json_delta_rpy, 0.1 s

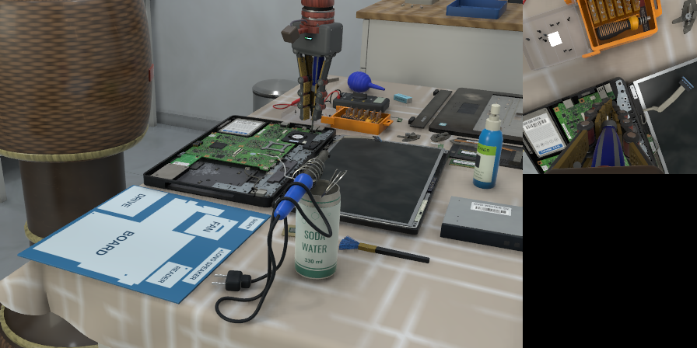R 553 -177 66, -1 0 -100, 74 -68 0, 11. Base. Camera 416 -1443 457, 2 92 -39, 100 -2 1

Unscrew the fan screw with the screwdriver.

{"arm": {"position": {"x": 0.5, "y": 0.2, "z": 0.0}, "rotation": {"roll": 0.0, "pitch": -0.4, "yaw": 12.0}, "grip": 0.01}}
